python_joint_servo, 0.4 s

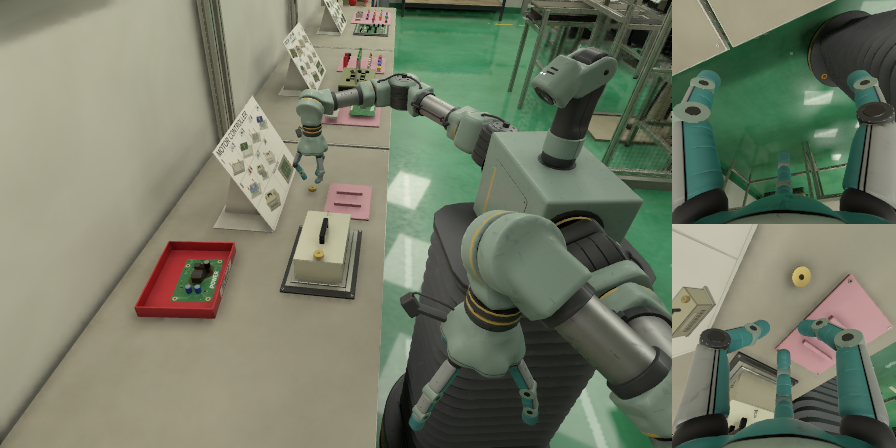R joints 99 66 -104 80 -116 101 -17, 492 -502 98, 0 1 -100, -100 3 0, 38, tips 0 -27 146, 23 13 147, -23 13 146. L joints 148 77 -112 122 -119 147 -101, 299 396 311, 0 0 -100, 0 -100 0, 142, tips 0 82 147, 71 -41 147, -71 -41 147. Torso joints 360. Base. Camera 492 703 823, -5 -79 -61, -100 5 1
right.servo_j([1.721, 1.155, -1.823, 1.398, -2.027, 1.765, -0.290])
right.gripper.move(0.038)
right.move_thumb(0.000, -0.027, 0.146)
right.move_index(0.023, 0.013, 0.147)
right.move_middle(-0.023, 0.013, 0.146)
left.servo_j([2.584, 1.345, -1.963, 2.126, -2.083, 2.557, -1.760])
left.gripper.move(0.142)
left.move_thumb(0.000, 0.082, 0.147)
left.move_index(0.071, -0.041, 0.147)
left.move_middle(-0.071, -0.041, 0.147)
torso.move(0.360)
base.move(0.000, 0.000, 0.000)

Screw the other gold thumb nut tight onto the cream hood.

right.servo_j([1.627, 1.151, -1.834, 1.188, -1.966, 1.651, -0.621])
right.move_thumb(0.000, -0.027, 0.147)
right.move_middle(-0.024, 0.013, 0.146)
